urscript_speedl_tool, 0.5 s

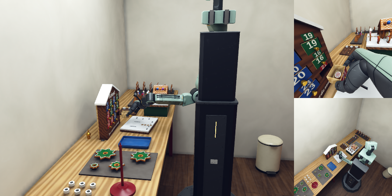R -160 656 1880, -71 70 3, 4 -1 100, 34, tips 20 19 149, 19 90 150, 8 54 76, -14 51 67. Base. Camera 1611, -1 28 96, 100 2 0

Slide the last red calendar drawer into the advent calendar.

speedl(in_tool([0.020, 0.008, 0.032, 0.00, 0.10, -0.02]), a=5)
rq_move(214)
set_thumb([0.000, 0.000, 0.000])
set_index([0.000, 0.000, 0.000])
set_middle([0.000, 0.000, 0.000])
set_ring([0.000, 0.000, 0.000])
set_base([0.000, 0.000, 0.000])
